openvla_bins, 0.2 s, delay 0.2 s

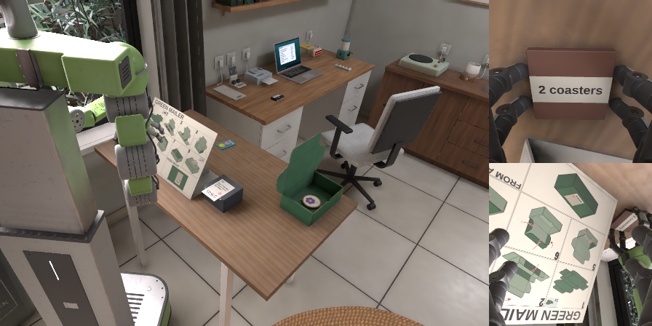R -410 -117 1348, -2 35 94, -100 -9 1, 116, tips 19 -66 147, 18 66 147, -18 66 147, -18 -65 147. L -578 -99 1623, -6 80 60, 44 -52 73, 78, tips 19 47 147, 18 -47 147, -18 -50 147, -18 50 147. Base. Camera 953, 7 -80 -60

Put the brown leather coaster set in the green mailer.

128 128 128 128 128 128 233 128 128 128 128 128 128 128 128 128 128 128 128 129 125 126 128 128 128 121 128 128 128 128 128 128 128 128 128 128 128 128 128 128 128
